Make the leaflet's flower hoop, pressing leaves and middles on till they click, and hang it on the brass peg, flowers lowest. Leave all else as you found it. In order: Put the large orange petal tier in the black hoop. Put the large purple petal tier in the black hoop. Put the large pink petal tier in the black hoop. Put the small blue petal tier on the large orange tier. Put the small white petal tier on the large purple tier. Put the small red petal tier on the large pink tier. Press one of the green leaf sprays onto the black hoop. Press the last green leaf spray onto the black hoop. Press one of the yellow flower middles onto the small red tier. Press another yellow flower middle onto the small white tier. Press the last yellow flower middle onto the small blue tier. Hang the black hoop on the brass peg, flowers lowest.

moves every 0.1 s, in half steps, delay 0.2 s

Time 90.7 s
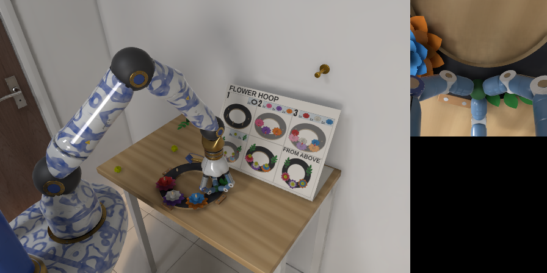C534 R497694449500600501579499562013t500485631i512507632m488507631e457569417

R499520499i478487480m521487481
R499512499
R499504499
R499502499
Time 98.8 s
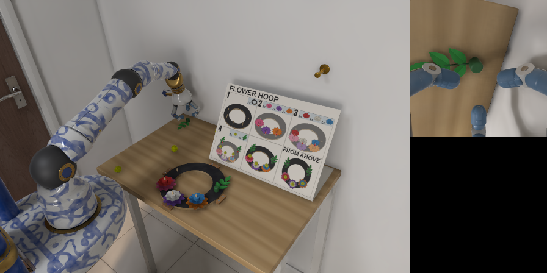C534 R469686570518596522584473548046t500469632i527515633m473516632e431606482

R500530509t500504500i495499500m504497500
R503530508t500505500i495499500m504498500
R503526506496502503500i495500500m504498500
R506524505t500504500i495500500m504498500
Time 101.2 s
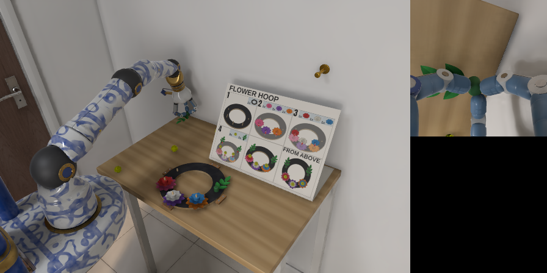C534 R468683569517596522577474558013t500482632i511504632m489506632e432605482

R494498459493462496500t500506497i492496495m509495494
R496498460493462496500t500507496i492495494m510495493
R496498460492464498500i491495493
R496500460492464498500t500508495i490494492m511494492
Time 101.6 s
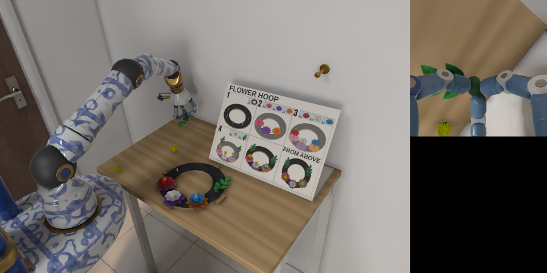C534 R467682560514597520557475578012t500482632i511504632m489506632e436595475

R494500459493464496500
R496498460491464495500t500509495i489493491m512494491
R496498460491464495500
R495500461492464498500t500510494i488492490m514493490
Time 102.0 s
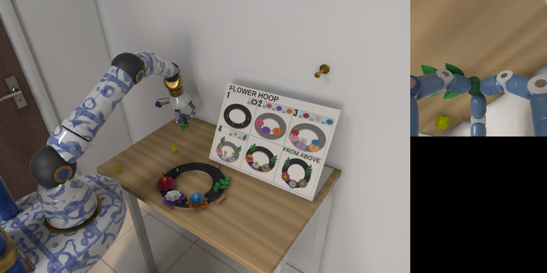C534 R466682552512598519533478592012t500482632i511504632m489506632e439589469

R494500459492462498500
R496498460493462496500t500511493i487492489m515493489
R495498461493464496500t500511492i486491488m515492488
R495498461493464496500
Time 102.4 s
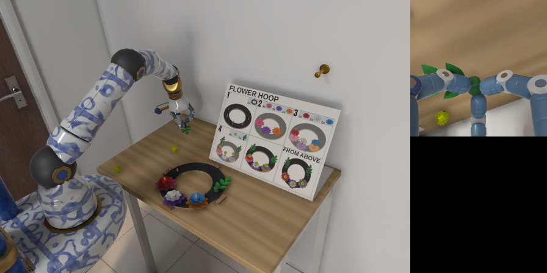C534 R465682543510598516505483598012t500482633i511504632m489506632e441584464

R493500461493464496500t500512492i485490487m517492487
R495500461493464496500t500513491i484490486m517491486
R496500460492464498500
R496498460492464498500t500514490i483489484m518491485
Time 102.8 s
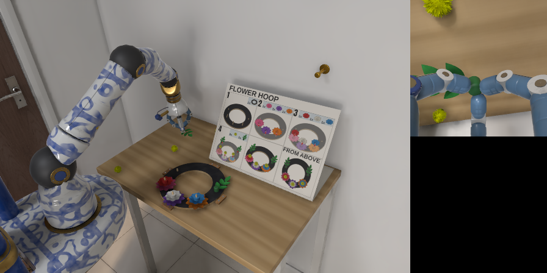C534 R464682533510599513475489596012t500482633i511504632m489506632e443579457

R496498460493462496500m519491484e513490471
R493500461494462499500t500515489i482489483m519490483
R496500460496464500500
R496498460496464500500t500516488i481488481m521490482
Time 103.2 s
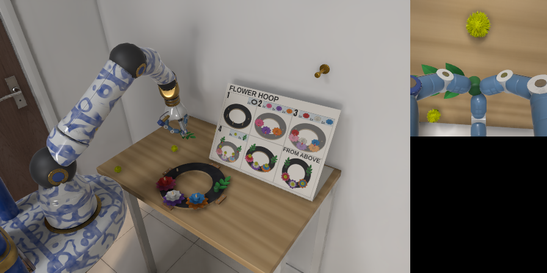C534 R463682526509599511452495587012t500482633i511504632m489506632e445577452

R496498460496464500500
R495500461496462500500t500517487i480487480m522489480
R496500460496462500500
R496500460496464500500t500518486i479487478m523489479
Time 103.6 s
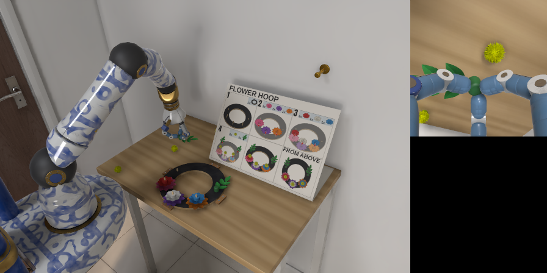C534 R462682517506599510430497571012t500482633i511504632m489506632e447574445

R495500461495464502500
R495500461495462502500
R495498461496462500500
R496498460496462500500
